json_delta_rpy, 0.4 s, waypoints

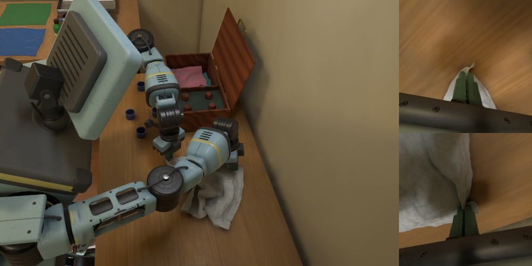R 680 44 16, 30 -9 -95, 30 95 0, 2. L 439 111 30, -1 0 -100, 80 60 -1, 2. Base. Camera 356 -593 959, 17 65 -74, 98 -18 7

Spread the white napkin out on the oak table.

{"right": {"position": {"x": -1.7, "y": -6.3, "z": 7.6}, "rotation": {"roll": -0.1, "pitch": 0.5, "yaw": -1.3}, "grip": 0.03}, "left": {"position": {"x": -0.1, "y": -0.9, "z": 6.5}, "rotation": {"roll": 0.0, "pitch": 0.0, "yaw": -0.3}, "grip": 0.03}, "base": {"forward": -0.1, "left": 0.2, "turn_left": 0.0}}
